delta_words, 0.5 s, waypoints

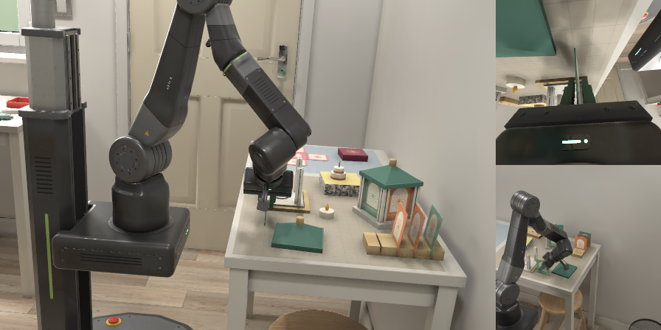R 74 475 1196, 3 77 64, -100 0 6, 13. Base. Camera 517, 2 30 95, 100 -6 0

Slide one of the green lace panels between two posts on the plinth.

R left 1 up 22 near 8 tipnear 34 tipleft 2 B500500500
